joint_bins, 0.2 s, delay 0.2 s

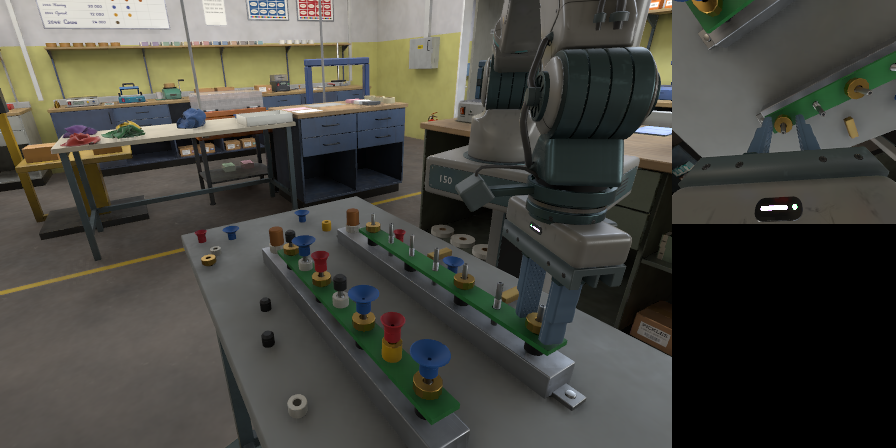R joints -29 43 5 95 -5 42 -109, 524 298 71, 0 0 -100, -56 -83 0, 33. Torso joints 531. Base. Camera 887 412 326, -58 -72 -40, -77 64 -4

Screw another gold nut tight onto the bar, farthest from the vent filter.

121 127 119 129 136 126 157 47 128 128 128 128
